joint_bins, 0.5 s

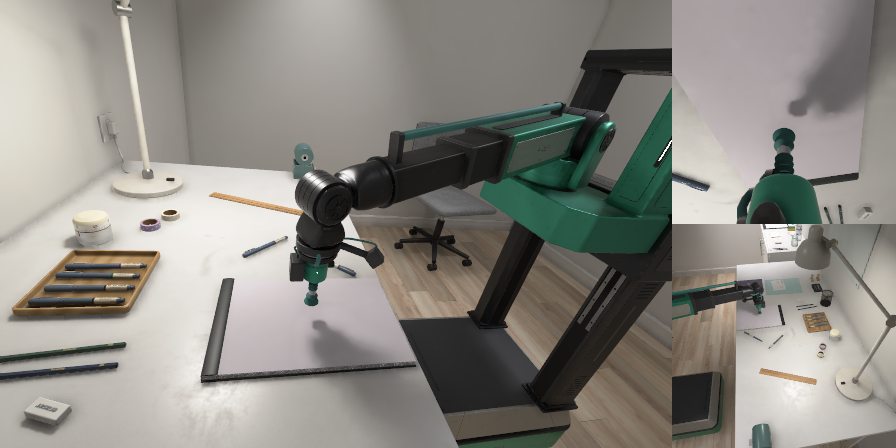R joints -23 82 74 148 0 -82 23, 689 271 784, 0 0 -100, 0 100 0, 40. Torso joints 577. Camera 766 670 1146, -22 -86 -45, -98 18 13

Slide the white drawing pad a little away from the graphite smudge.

128 119 130 130 128 137 128 0 128
